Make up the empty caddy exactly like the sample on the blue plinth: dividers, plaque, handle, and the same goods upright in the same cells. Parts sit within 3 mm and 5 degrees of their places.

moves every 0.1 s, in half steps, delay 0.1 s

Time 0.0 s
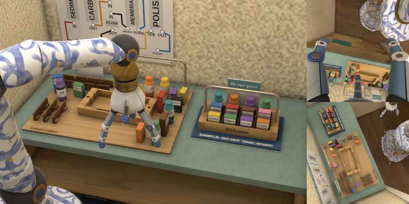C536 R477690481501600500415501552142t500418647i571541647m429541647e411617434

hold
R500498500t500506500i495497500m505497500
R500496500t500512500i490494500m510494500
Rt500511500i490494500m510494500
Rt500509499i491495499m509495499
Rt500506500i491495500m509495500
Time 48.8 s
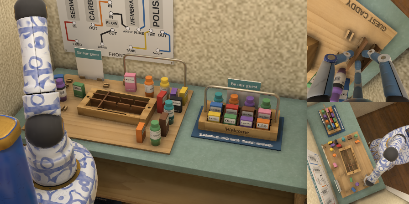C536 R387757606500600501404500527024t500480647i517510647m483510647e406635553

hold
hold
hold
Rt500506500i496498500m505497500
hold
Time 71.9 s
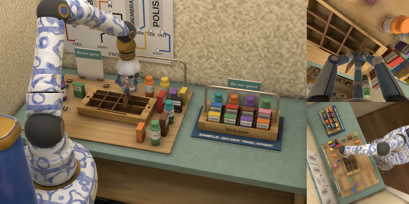C536 R469743608499600501596501471001t500488646i505504645m494504645e421638557

R504514499
R502504499502502499500
hold
hold
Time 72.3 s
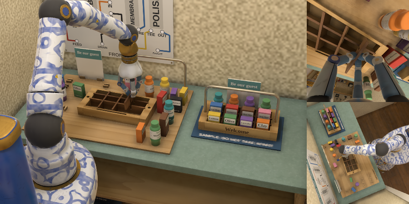C536 R470746608500600501595501468001t500488646i505504645m494504645e422640558

hold
R501502502
R501506502498498501500
R501510502
R503508500
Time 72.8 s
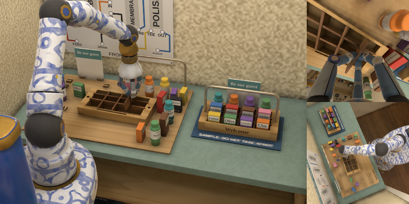C536 R470747608499600501595501468001t500488646i505504645m494504645e422640559

R502506499501500502500
hold
R499502498
R497500497
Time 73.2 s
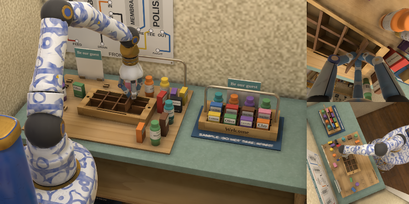C536 R470748608499600501595502468001t500488646i505504645m494504644e423641560

R499500496
R500504497
R501506502
R500504503
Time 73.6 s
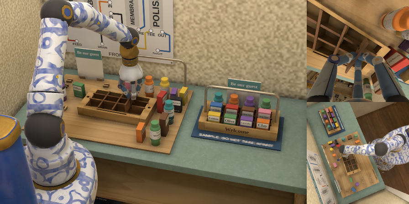C536 R470749608499600501595502468001t500488646i505504645m494504645e423641559

R500504503
R498508501
R500510500
R500512500
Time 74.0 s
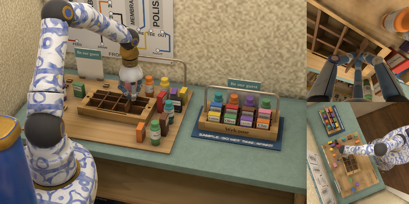C536 R470750608499600501595502468001t500488646i504504645m494504645e423642560

R500512500
R501512502
R502506499
R502502499
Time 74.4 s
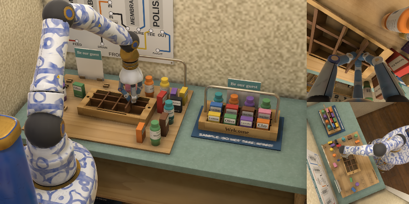C536 R470752608499600501595502468001t500488646i504504645m494504645e424642561

R504502499
hold
R503500497
R503500497
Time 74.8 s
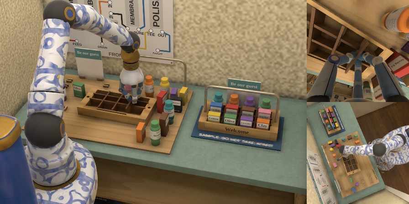C536 R471753608499600501595502468001t500488646i504504645m494504645e424643561

hold
hold
hold
R498502501
hold
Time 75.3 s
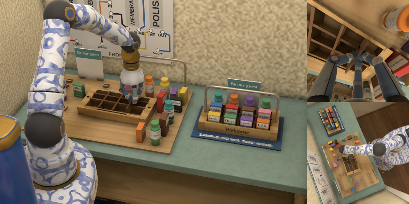C536 R471753608499600501595502468001t500488646i504504645m494504645e424643561

R498502501
R497500500
hold
hold
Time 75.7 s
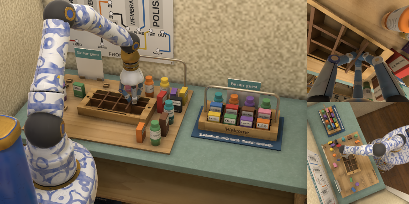C536 R470753608499600501595502468001t500488646i504504645m494504645e424643561

Rt500521488i477485480m523486482
Rt500510495i488492492m512493493
Rt500499500i499500500m501500500
Ri501500500m499500500
Rt500499499i501500499m499500499
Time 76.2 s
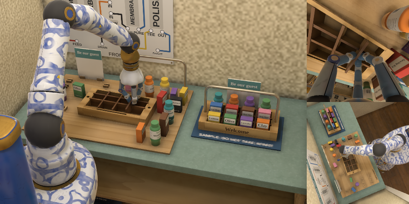C536 R471753608499600501595502468003t500487646i505505646m494505645e424643561

Rt500499499i501500499m499500499
Rt500498499i502501499m498501499
Rt500494500i508504500m493503500
Rt500494501i510504501m493503502
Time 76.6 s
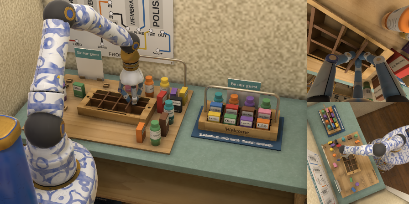C536 R470753608499600501595502468007t500484646i507506645m492506645e424643561

Rt500497501m494503502
Rt500501500m496502501
Rt500501500i505502502m496502501
Rt500501500i505502502m495502502
Ri506502502m495502502
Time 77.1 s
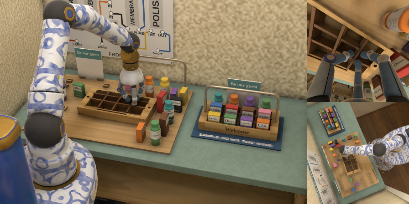C536 R470753608499600501595502468019t500480646i514509645m486509645e424643561

Ri507502502m495502502
Rt500499500i508502502m493503502
R500492500t500493500i513506502m488506502
R500474500i513506502m486507502
R491462505500484500500i505503500m494503500
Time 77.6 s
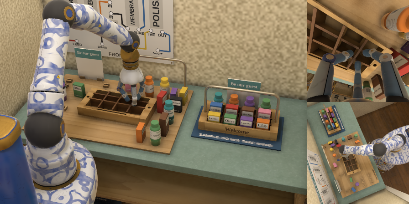C536 R470751608499600501595502468034t500477646i523512647m478512647e424642561

R474460513500460500500i498500499m501500499
R462468520500442500500
R458480524500432500500i497499500m503499500
R455490524500426500500e487496497
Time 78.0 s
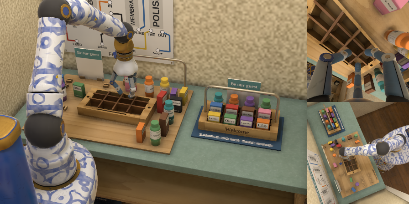C536 R464744611499600501600501502038t500474646i524514646m476514647e422638557

R455496524500428500500e489498499
R453496525500428500500
R455496524500426500500
R455498524500428500500
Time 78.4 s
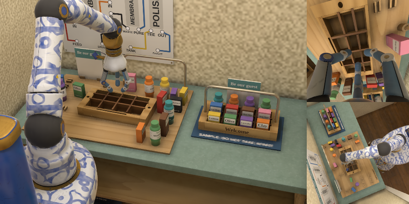C536 R454742616499600501583500556036t500474646i523513647m477513647e420637556

R455498524500428500500
R455496524500428500500
R455496524500428500500
R452498523501426502500
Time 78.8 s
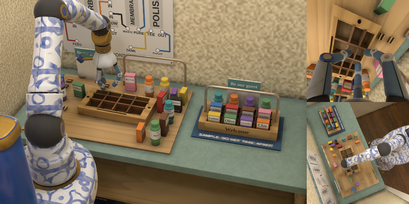C536 R444742622500600500541500591036t500474646i523513647m477513647e419637556

R454498522501428502500
R455496524500428500500
R455496524500428500500
R453496525500426500500
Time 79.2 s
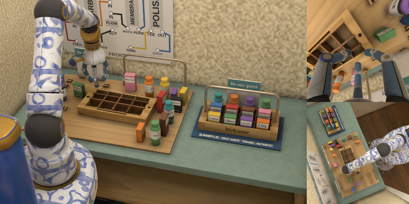C536 R434741627500600501485500599036t500474646i523513647m477513647e419638557

R455496524500428500500
R455498524500430500500
R456502522500430500500
R459504520500434500500
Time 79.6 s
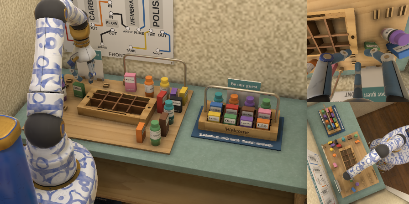C536 R423740632501600501435500576036t500474646i523513647m477513647e419640560

R464508519500442500500
R473514514501458502500
R483518508501474502500
R493514503500486500500
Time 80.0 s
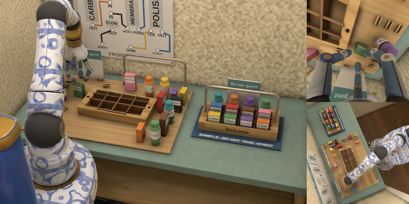C536 R417743636500600501411500546036t500474646i523513647m477513647e419644563

R496506501
hold
hold
hold
R502510499
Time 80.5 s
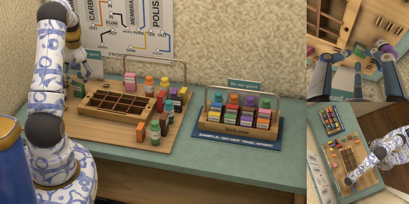C536 R416744636501600501409500542036t500474646i523513647m477513647e419645564

R500520497501500502500
R500528497
R502532499
R502526499
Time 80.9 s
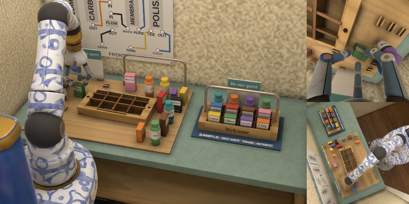C536 R416748636500600501409499542036t500474646i523513647m477513647e419646565

R500518500e494506505
R499508498e493502503
hold
hold
